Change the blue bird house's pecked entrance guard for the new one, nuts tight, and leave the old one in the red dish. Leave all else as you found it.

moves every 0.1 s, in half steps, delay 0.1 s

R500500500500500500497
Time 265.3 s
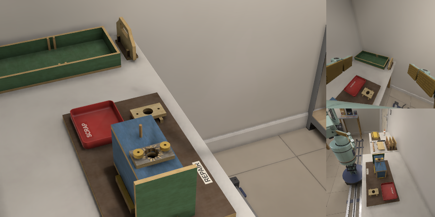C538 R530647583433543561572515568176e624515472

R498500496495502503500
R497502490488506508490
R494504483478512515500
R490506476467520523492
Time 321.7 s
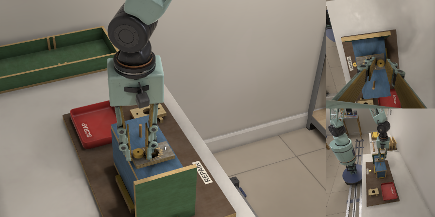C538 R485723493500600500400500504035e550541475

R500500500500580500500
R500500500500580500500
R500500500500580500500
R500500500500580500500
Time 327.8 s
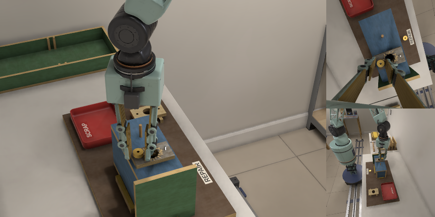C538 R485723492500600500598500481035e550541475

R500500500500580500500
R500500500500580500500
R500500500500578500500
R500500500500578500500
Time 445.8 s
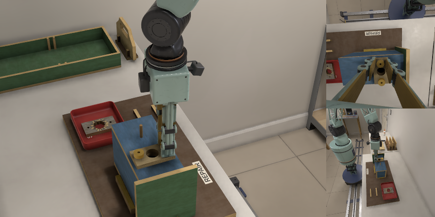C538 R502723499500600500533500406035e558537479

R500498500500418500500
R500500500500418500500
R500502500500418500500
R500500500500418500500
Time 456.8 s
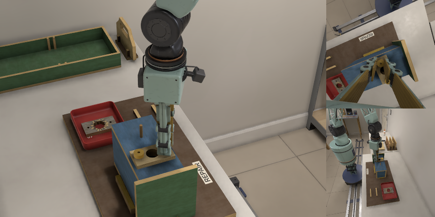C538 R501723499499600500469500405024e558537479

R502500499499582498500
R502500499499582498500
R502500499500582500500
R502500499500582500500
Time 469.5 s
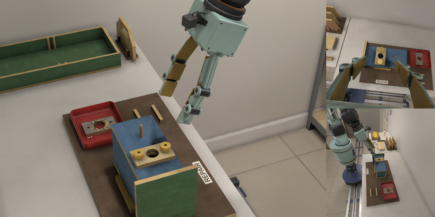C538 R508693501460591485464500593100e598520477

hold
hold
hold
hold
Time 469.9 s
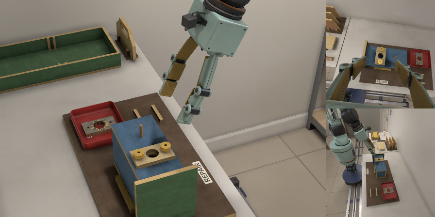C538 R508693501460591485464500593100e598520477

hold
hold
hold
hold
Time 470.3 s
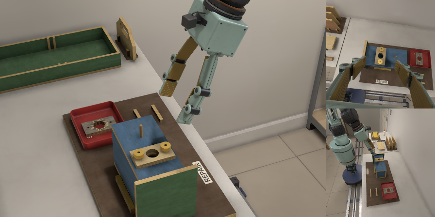C538 R508693501460591485464500593100e598520477

done
